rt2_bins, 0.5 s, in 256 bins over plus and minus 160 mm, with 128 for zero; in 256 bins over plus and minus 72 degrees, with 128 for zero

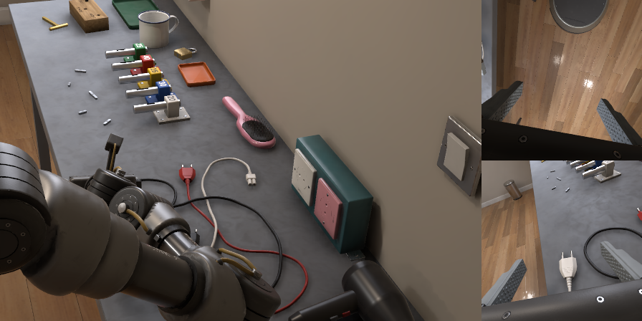R 582 -451 891, 87 -8 -49, -12 -99 -7, 110. L 453 -61 1230, 0 0 -100, 0 100 0, 110. Camera -533 -264 1699, 76 -32 -56, -36 -93 5

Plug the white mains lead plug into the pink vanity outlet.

0 127 130 122 123 130 130 0 128 128 128 128 128 128 0
